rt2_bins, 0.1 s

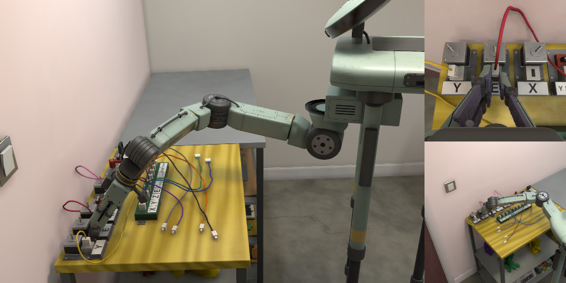R 809 417 59, 56 18 -81, 30 -96 -1, 11. Base. Camera 155 1284 754, 30 -86 -42, -95 -31 -5

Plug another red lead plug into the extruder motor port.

0 128 128 126 128 128 128 255 128 128 128
